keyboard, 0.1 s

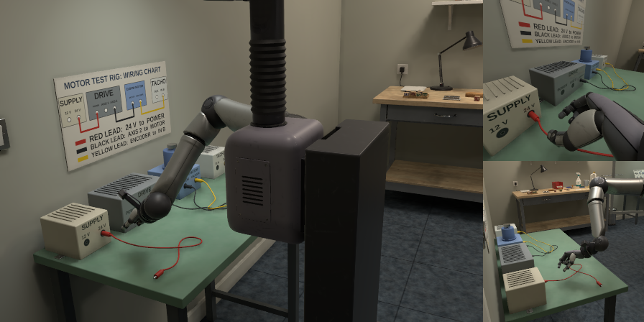R -352 563 1210, -73 67 14, 18 0 98, 14, tips 12 21 104, 13 58 105, 5 37 62, -9 34 55. Base. Camera 660, -1 30 95, 100 3 0

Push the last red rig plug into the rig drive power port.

> d10 f2 s6 q5
